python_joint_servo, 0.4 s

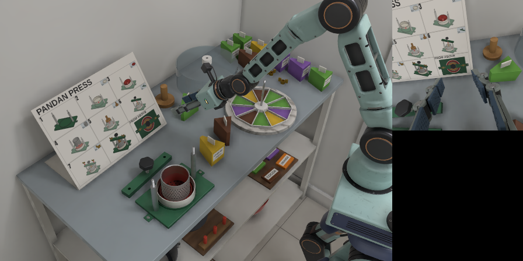R joints 7 26 5 122 7 -18 172, 648 -35 1032, 77 -5 -64, -7 -100 0, 60. Torso joints 408. Base. Camera 125 907 1941, 32 -65 -69, -89 -45 0
arm.servo_j([0.121, 0.460, 0.080, 2.127, 0.123, -0.322, 3.010])
arm.gripper.move(0.060)
torso.move(0.408)
base.move(0.000, 0.000, 0.000)

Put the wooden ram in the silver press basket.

arm.servo_j([0.569, 0.669, 0.443, 1.881, 0.054, -0.252, 2.761])
